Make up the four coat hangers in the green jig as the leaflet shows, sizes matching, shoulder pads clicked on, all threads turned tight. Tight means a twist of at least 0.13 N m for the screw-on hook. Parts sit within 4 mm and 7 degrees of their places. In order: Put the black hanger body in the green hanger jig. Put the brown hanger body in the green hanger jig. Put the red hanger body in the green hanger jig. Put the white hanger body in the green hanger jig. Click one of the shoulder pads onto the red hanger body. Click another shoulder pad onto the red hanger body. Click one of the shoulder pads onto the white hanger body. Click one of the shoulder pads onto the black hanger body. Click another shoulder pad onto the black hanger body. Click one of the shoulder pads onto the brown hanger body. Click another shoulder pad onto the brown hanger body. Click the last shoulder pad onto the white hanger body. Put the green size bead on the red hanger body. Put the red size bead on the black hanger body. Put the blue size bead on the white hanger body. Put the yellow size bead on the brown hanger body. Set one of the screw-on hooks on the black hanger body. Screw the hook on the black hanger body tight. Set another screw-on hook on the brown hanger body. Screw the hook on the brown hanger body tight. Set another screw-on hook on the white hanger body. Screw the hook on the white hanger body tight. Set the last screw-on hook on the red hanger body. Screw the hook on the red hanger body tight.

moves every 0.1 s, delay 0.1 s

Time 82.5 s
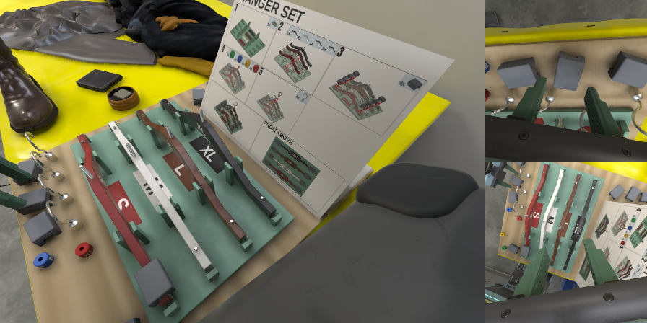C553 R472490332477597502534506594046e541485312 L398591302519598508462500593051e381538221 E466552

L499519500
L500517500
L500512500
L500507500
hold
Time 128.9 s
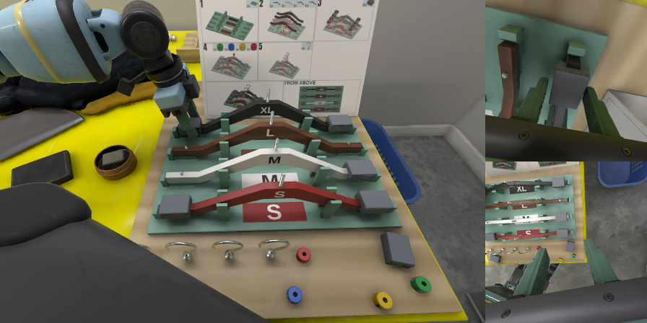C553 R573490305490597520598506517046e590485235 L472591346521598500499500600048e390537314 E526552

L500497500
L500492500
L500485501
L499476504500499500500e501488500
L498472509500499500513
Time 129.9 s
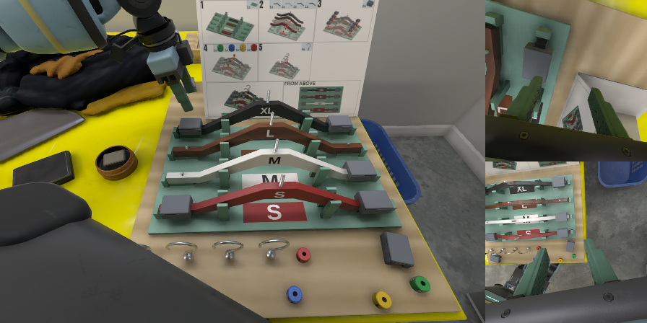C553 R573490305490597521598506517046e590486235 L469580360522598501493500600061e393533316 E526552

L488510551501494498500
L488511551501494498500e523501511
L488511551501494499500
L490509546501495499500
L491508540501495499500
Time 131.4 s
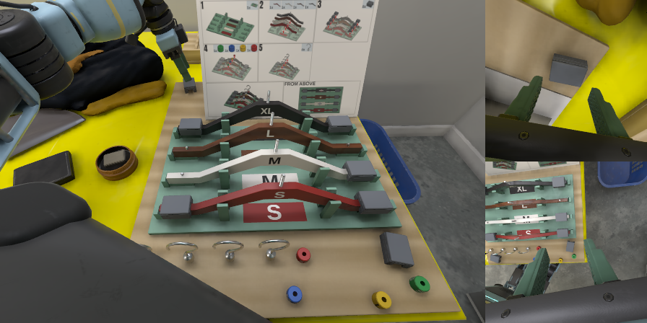C553 R573490305490597521598506517046e591486235 L459590403525597506477500597061e420538326 E526552

L499517500
L500515500
L500511500
L500507500
hold
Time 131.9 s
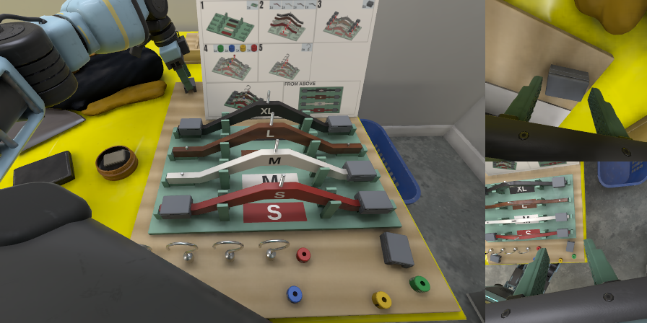C553 R573490305490597521598506517046e591486235 L459597403525597506477500597061e420541326 E526552

hold
L500500500500500500460
L500500500500500500460
L500500500500500500460
L500500500500500500490
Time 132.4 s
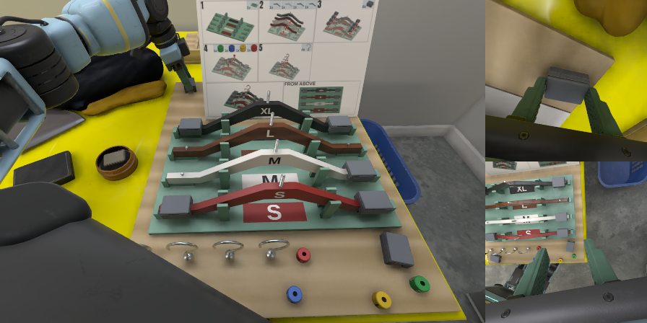C553 R573490305490597521598506517046e591486235 L459597403525597506477500597050e420542326 E526552

L500500500500500500490
L500500500500500500490
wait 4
L500493499
L500485497500502500500
L498476487500509500500
L497470476500517500500e474485495
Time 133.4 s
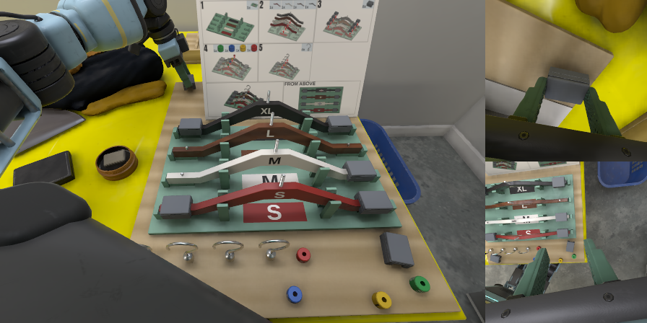C553 R573490305490597521598506517046e591486235 L459593402525597506480500598049e419540326 E526552

L494470463499525500500e465485489
L494473453499532500500
L496476449499535500500
L499482447499535500500
L503488447499535500500
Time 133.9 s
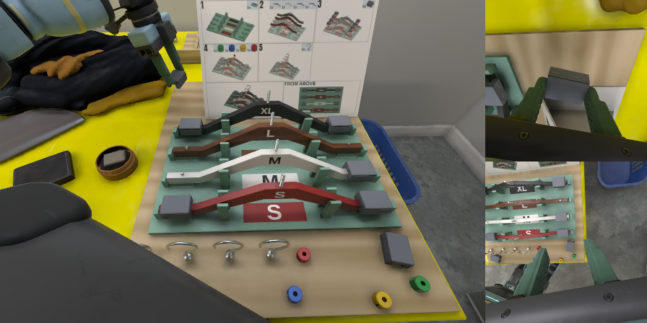C553 R573490305490597521598506517046e591486235 L457578377524597491537499593049e399534319 E526552

L506493447499534500500e481498490
L508496446499534500500e486498492
L509496446499534500500e488499493
L513494448499534500500e497498498
L517494450499534500500e503498502
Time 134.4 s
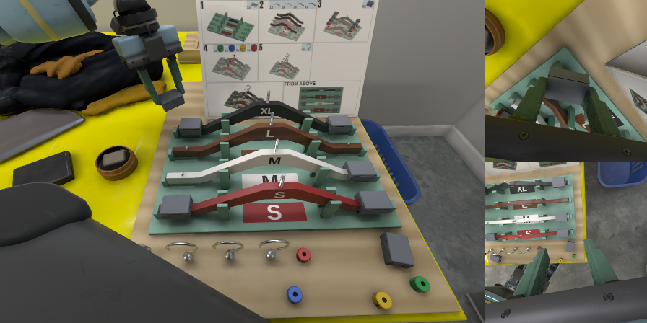C553 R573490305490597520598506517046e590486235 L461574348513597479585500553049e391533315 E526552

L521491452499535500500e509496505
L521494455499533500500e515495508
L518503465499526500500e513498507
L513514476499517500500e508505505
L507518488499509500500
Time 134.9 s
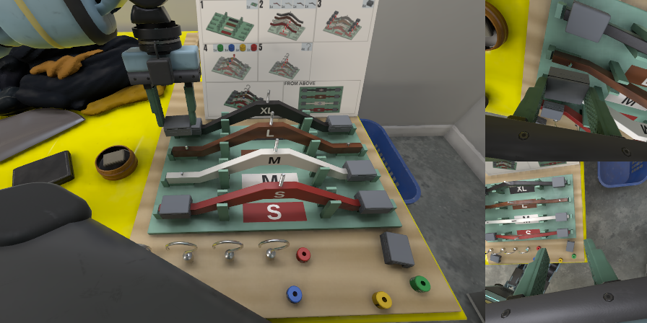C553 R573490305490597521598506517046e590486235 L469573328501597475600500507049e396532318 E526552

L502516497
L500510500
hold
hold
hold
L499506502
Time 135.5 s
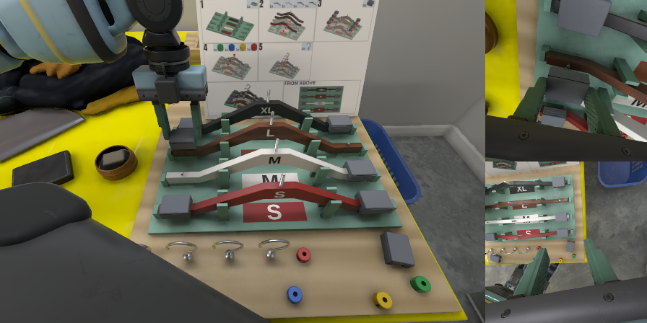C553 R573490305490597521598506517046e590486235 L471579326500597474600500501049e397534318 E526552

L499512504
L499516505
L499516504
L499514502
L500512501
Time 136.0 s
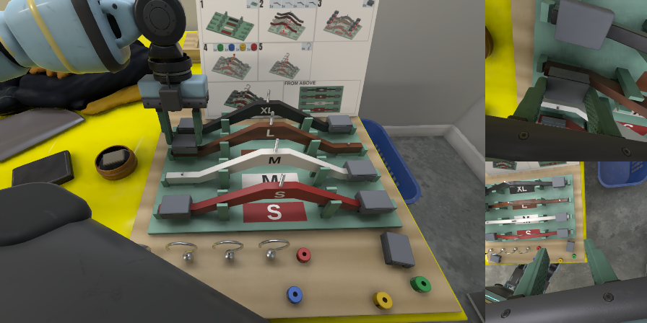C553 R573490305490597521598506517046e590486235 L470585328500596474600500502049e396537318 E526552

L500510500
L500509500
L500511500
L500513500
hold
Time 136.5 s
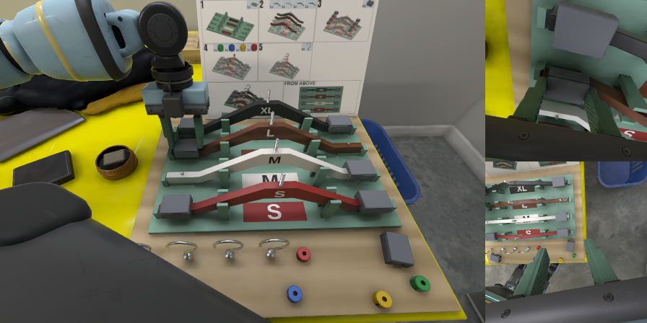C553 R573490305490597521598506517046e590486236 L470588329501597474600500501049e396538319 E526552

hold
R500507500500495499505 L500506500
R499516497500487498500 L500501500500500500513
R498531493500476496500
R497542488500466494500 L501499500
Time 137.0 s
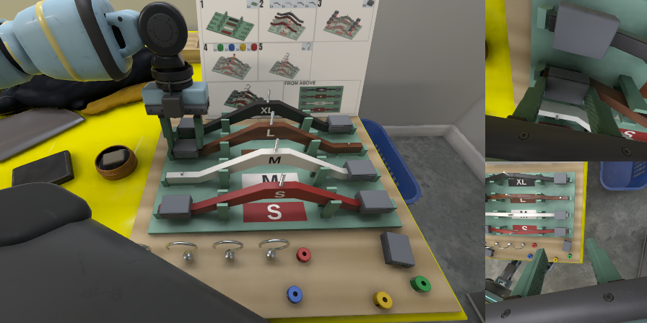C553 R572497303490598519593503536051e596490234 L470588328500596474600500502061e396538318 E526552

R497550485501460493500 L502494500e500494500
R498553484501458493500 L502487500
R497554483500457493500 L501475500
R496554484500457492500 L500465500
R496554484500456492500e519528493 L500461500
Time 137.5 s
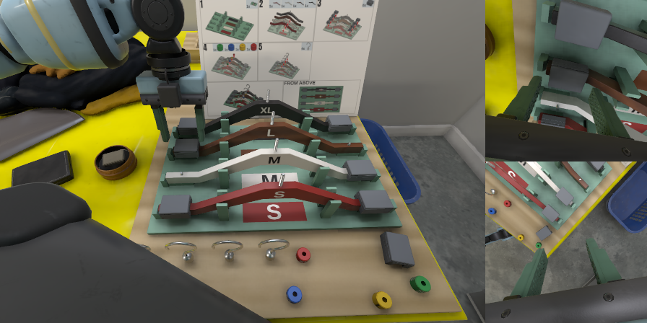C553 R571522296492599513548492587051e609503230 L470580328501597474600500502062e396536318 E526552

R497554484500456493500e517528493 L500463500
R497554484499456495500e515529494 L500472500
R497554484499457496500 L500484500
R497554484499457497500 L500493500
R496554484498456497500
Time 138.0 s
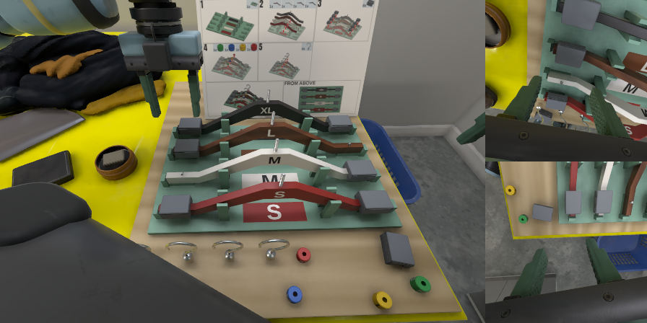C553 R569552287495600508469491595051e618519227 L470566328501597474600500502062e398530318 E526552

R496554484498456497500
R497553484498456497500e506526495
R498552485498458497500e504524496
R498547486499461497500e503521496
R498535490499471498500
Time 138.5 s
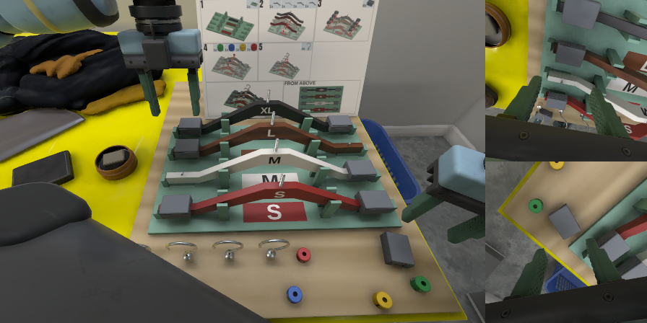C553 R568583278499600501407498537051e623537224 L470566328501596474600500501062e398530319 E526552

R498521494499482498500
R499510497500492499500
hold
hold
hold
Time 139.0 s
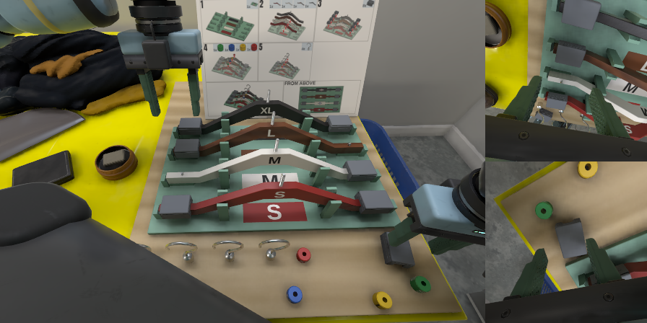C553 R567589277500600500402500521051e623540223 L470566328500596474600500501062e398530319 E526552

R497506501
R494513501499499500500
R494518501
R497519501500499500500
R499517500
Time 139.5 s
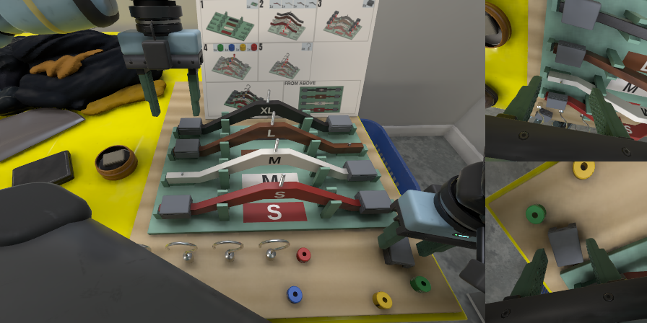C553 R565595277500600499402500520051e622543225 L470566328500596474600500501062e398530318 E526552

R500513500
R500507500
hold
R500501499500500500460
R500501499500500500460
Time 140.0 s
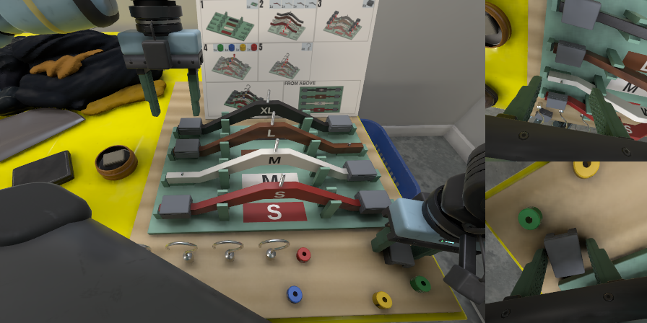C553 R565599277500600500402500520051e622545225 L470566328500597474600500501062e398530319 E526552

R500501500500500500460
R500501500500500500464
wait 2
R500494500
R500485500500501500500
R500472501500502500500
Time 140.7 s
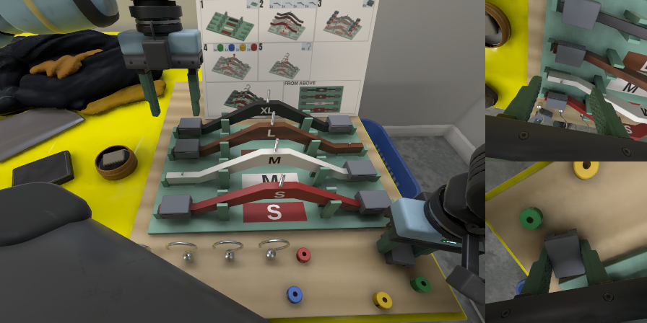C553 R565597277500600500402500520036e622545225 L470566328500596474600500501062e398530319 E526552

R500464503500504500500
R500464512500509500500e495478509
R500470522499516500500
R499480534499525500500
R499489544500531500500
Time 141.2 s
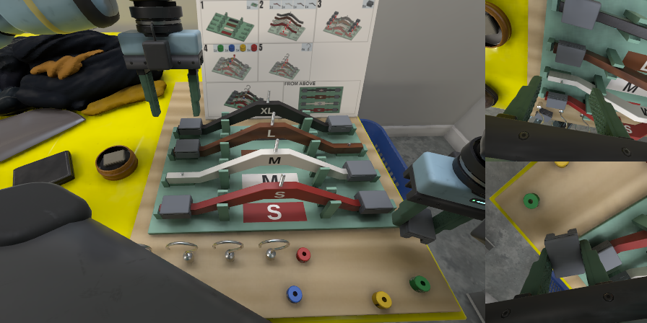C553 R565580284500600499408500538036e620536229 L470566329500597474600500501062e398530319 E526552

R499493549501534499500 L500500500
R499495550501536499500
R499495551500536499500
R500495551500536499500
R500496550501536499500
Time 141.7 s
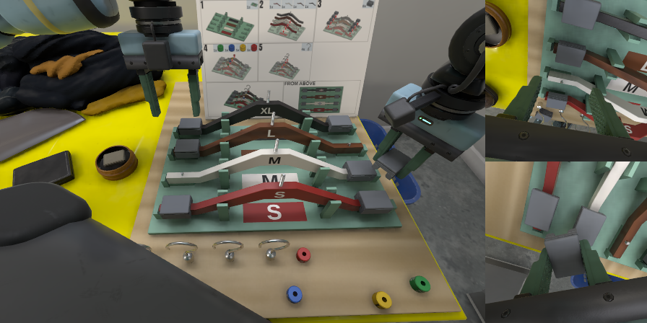C553 R565576310499600498450501586036e608533245 L470566328500597474600500501062e398530319 E526552

R500499547501534499500
R500506538501527499500
R500512527501519499500
R500515515501511499500
R500513506
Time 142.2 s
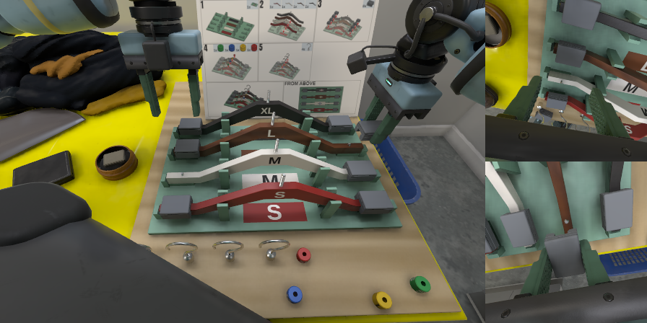C553 R565579330500600499497501600036e592533258 L470566328500597474600500501062e398530319 E526552

R500508501
hold
hold
hold
R495506500
R490511500
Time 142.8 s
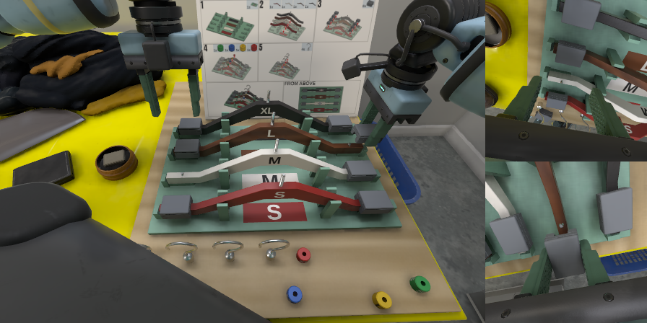C553 R564582331500600500499500600036e591535259 L470566328500596474600500501062e398530319 E526552

R486516499
R487517499
R491516499
R496513499
R499514500
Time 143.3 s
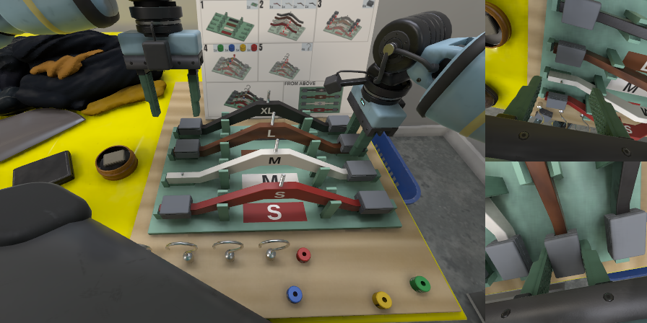C553 R559589331500600500499500600036e590538260 L470566328500597474600500501062e398530319 E526552

R499518499
R499521499
R499523499
R500521499
hold
